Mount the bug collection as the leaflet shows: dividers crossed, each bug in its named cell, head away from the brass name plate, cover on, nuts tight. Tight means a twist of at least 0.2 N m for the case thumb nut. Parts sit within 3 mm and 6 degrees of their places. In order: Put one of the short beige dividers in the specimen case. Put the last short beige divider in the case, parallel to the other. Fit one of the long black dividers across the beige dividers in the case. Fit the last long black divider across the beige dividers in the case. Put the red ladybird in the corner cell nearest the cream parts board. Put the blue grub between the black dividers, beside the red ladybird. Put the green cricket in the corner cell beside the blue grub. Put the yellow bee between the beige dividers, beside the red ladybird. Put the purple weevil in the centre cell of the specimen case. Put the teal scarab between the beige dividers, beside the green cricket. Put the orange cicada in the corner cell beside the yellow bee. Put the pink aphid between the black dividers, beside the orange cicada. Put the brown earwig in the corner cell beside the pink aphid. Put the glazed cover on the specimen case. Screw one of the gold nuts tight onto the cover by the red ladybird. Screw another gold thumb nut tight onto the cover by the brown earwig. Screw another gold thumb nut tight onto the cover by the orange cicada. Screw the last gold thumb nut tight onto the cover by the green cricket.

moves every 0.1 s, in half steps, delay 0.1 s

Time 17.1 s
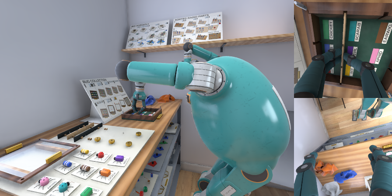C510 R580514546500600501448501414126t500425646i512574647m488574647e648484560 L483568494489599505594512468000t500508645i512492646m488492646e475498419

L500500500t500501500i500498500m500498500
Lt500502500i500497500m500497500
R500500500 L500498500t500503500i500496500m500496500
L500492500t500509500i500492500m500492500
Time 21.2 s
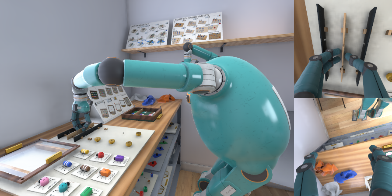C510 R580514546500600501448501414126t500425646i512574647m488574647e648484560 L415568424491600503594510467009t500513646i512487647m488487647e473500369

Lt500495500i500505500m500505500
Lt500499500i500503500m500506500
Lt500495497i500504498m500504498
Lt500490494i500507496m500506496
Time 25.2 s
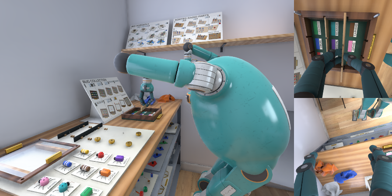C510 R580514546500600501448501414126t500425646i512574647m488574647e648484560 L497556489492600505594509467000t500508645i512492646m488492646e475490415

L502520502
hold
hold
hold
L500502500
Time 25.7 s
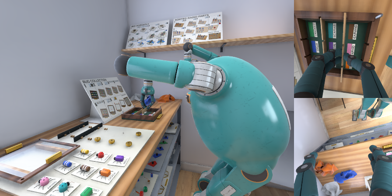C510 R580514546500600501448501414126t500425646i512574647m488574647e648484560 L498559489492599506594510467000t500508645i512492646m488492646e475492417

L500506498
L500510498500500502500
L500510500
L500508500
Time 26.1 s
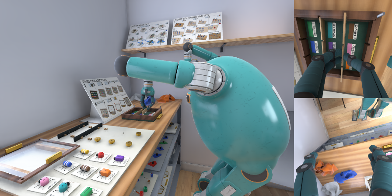C510 R580514546500600501448501414126t500425646i512574647m488574647e648484560 L498561489491599506594510467000t500508645i512492646m488492646e475493417

L498506498
L498506498
L500506498
L500508500498500500500
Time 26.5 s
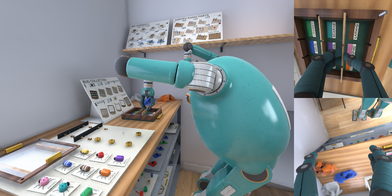C510 R580514546500600501448501414126t500425646i512574647m488574647e648484560 L497562489491599506594510467000t500508645i512492646m488492646e475493417

L500510500
L500512500496500500500
L500510500
L500510500498500502500
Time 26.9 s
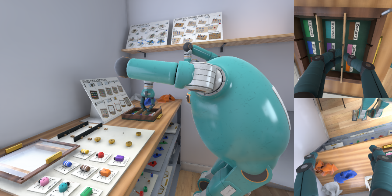C510 R580514546500600501448501414126t500425646i512574647m488574647e648484560 L498564489491599504594510467000t500508645i512492646m488492646e475494418

L500512500
L500512500
L500510500
L500510500
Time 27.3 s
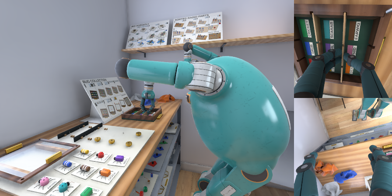C510 R580514546500600501448501414126t500425646i512574647m488574647e648484560 L498567489490599504594511467000t500508645i512492646m488492646e475496419

L500510500
L500508500
hold
hold
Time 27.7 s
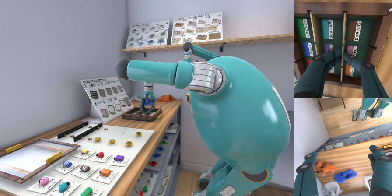C510 R580514546500600501448501414126t500425646i512574647m488574647e648484560 L498568489490599504594511467000t500508645i512492646m488492646e475497419

Lt500494498i500505499m500505498
L500502500t500501500i500501500m500501500
L500500500t500502500i500499500m500499500
Lt500503500i500497500m500497500
L500498500t500503500i500496500m500496500
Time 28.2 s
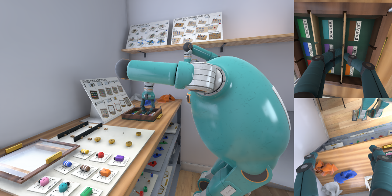C510 R580514546500600501448501414126t500425646i512574647m488574647e648484560 L498568489490599504594511467002t500510645i512491647m488491647e475497419

L500492500t500508500i500492500m500492500e502488500
L500476498t500514500i500486500m500486500
L498458496t500513500
L489442491
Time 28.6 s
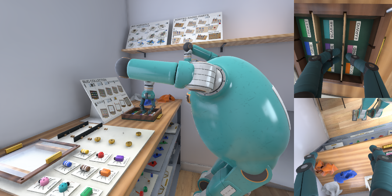C510 R580514546500600501448501414126t500425646i512574647m488574647e648484560 L498565489490599504594511467018t500518645i512483647m488483647e475494419

L478430480
L460436464
L445454449500500498500
L432474439
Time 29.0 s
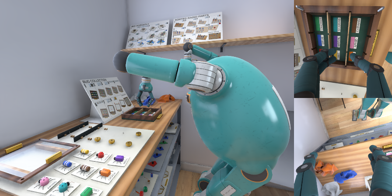C510 R580514546500600501448501414126t500425646i512574647m488574647e648484560 L493552484490599504594511467034t500526645i512475647m488475647e474488412

L423490431
L418498428e494496416
L418500426
L418500428
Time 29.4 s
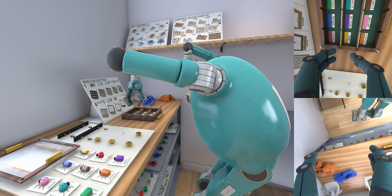C510 R580514546500600501448501414126t500425646i512574647m488574647e648484560 L476549470491600504594510467034t500526645i512475647m488475647e472487394

L418500426498498500500
L418500426
L418500428
L418500428500500500500
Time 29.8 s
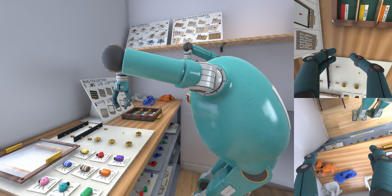C510 R580514546500600501448501414126t500425646i512574647m488574647e648484560 L459549454491600503594509468034t500526645i512475647m488475647e473488378

L418502428
L418506428e510502461
L423514431e509502469
L438526444
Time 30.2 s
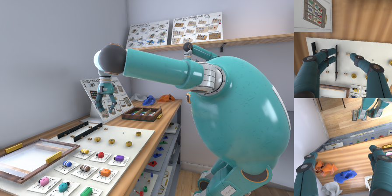C510 R580514546500600501448501414126t500425646i512574647m488574647e648484560 L441549438492600503594509468034t500526645i512475647m488475647e475490367

L456540460
L474540477
L487534491
L496520498
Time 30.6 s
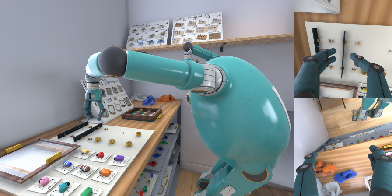C510 R580514546500600501448501414126t500425646i512574647m488574647e648484560 L431555429492600503594509468034t500526645i512475647m488475647e476493364

L500508500500500500500
hold
hold
L494506484t500496500i500504500m500504500
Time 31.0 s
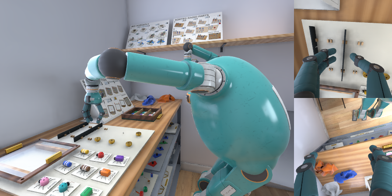C510 R580514546500600501448501414126t500425646i512574647m488574647e648484560 L430559428492600503594509468034t500526645i512475647m488475647e475494364

L489516469t500495500i500505500m500505500
L488524463t500495500i500505500m500505500
L491530469500500502500t500495500i500505500m500505500
L492532479t500495500i500505500m500505500
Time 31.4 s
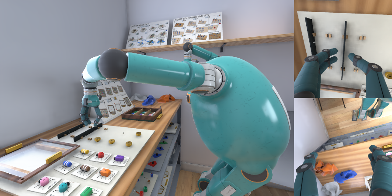C510 R580514546500600501448501414126t500425646i512574647m488574647e648484560 L428562423492600503594509468026t500522645i512479647m488479647e476495361

L497530488t500495500i500505500m500505500
L498518496t500495500i500505500m500505500
Lt500495500i500505500m500505500
L500502500t500495500i500505500m500505500
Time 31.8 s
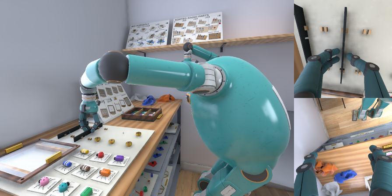C510 R580514546500600501448501414126t500425646i512574647m488574647e648484560 L427568419491600503594509468014t500516645i512485647m488485647e477497359

Lt500495500i500505500m500505500
Lt500495500i500505500m500505500
Lt500495500i500506500m500505500
Lt500499500i500506500m500505500
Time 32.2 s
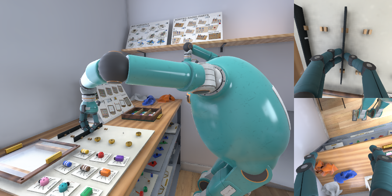C510 R580514546500600501448501414126t500425646i512574647m488574647e648484560 L427568419491600503594510468003t500510646i512490647m488490647e477497359

Lt500496498i500504498m500503498
L500500500t500491495i500506496m500506496
Lt500486493i500508495m500509495
L500496500
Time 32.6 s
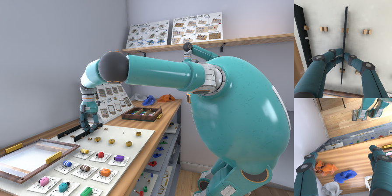C510 R580514546500600501448501414126t500425646i512574647m488574647e648484560 L427568419491600503594510468000t500509646i512492647m488492646e477497359

L500490500i500509496
L500480500
L500472500
L500470500
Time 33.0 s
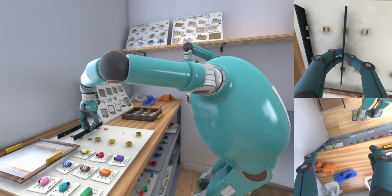C510 R580514546500600501448501414126t500425646i512574647m488574647e648484560 L427567419491600503594510468000t500508645i512492646m488492646e477496359

L500472500
L500484500
hold
hold
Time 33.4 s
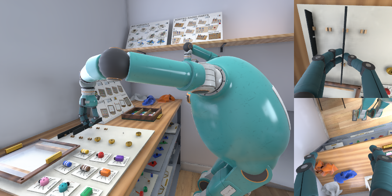C510 R580514546500600501448501414126t500425646i512574647m488574647e648484560 L427561419491600503594510468000t500508645i512492646m488492646e477494358

L502484502
L507466505
L518454518500488500500e499480508
L529454533500474498500e496478517
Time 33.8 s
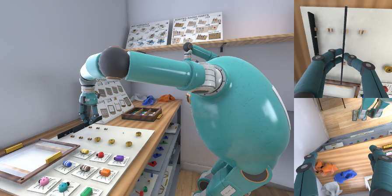C510 R580514546500600501448501414126t500425646i512574647m488574647e648484560 L427558420491600503594510468000t500508645i512492646m488492646e478493358

Re498506502 L545462552500462498500e494480525
L561478564500456498500e491484533
L568490574500452498500
L570494575500450498500
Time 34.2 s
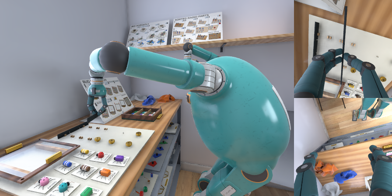C510 R580514546500600501448501414126t500425646i512574647m488574647e647485560 L437549430491600501599509493000t500508645i512492646m488492646e476489363

L570500577502450498500
L570500577502450500500
L570500575502450500500
L570500575502450498500
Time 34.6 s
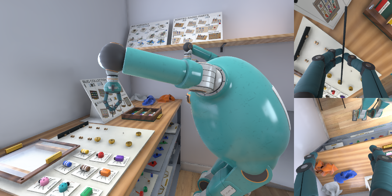C510 R580514546500600501448501414126t500425646i512574647m488574647e647485560 L450549445491600499596509525000t500508645i512492646m488492646e473488375

L570500577502450498500e495488575
L570500577502450498500
L570500575502450500500
L570502575502452500500
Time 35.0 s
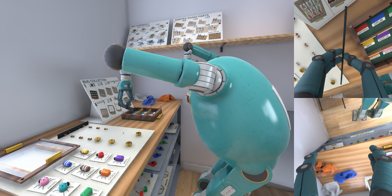C510 R580514546500600501448501414126t500425646i512574647m488574647e647485560 L468549464493600496578508563000t500508645i512492646m488492646e472486391

L568508574502452500500
L563516568502454500500
L552530555502458500500
L536540539502466500500
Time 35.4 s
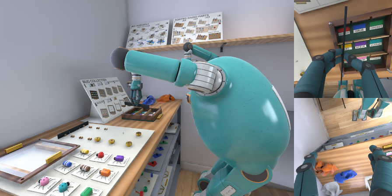C510 R580514546500600501448501414126t500425646i512574647m488574647e647485560 L481550478494600495554508584000t500508645i512492646m488492646e474486409

L518540520500476500500
L507532507500486500500e504506516
L502518502502494500500e500504504
L500506500e500500500
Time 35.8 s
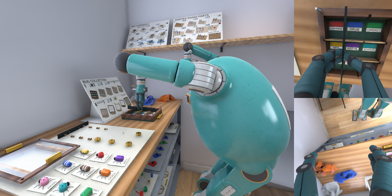C510 R580514546500600501448501414126t500425646i512574647m488574647e647485560 L488558485495600494534508594000t500508645i512492646m488492646e476489417

hold
L500500500500500500500
hold
L500504500
L498508500
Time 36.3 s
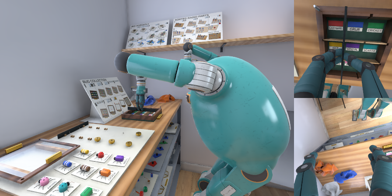C510 R580514546500600501448501414126t500425646i512574647m488574647e648484560 L488559485495600494532507594000t500508645i512492646m488492646e476489416

L498510500
L500510500
L502508500
L502506500
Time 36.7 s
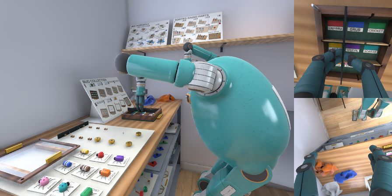C510 R580514546500600501448501414126t500425646i512574647m488574647e648484560 L487561485495600495532507594000t500508645i512492646m488492646e475490417

L502506500
L500508500
L500508500500498498500
L498510500500498496500
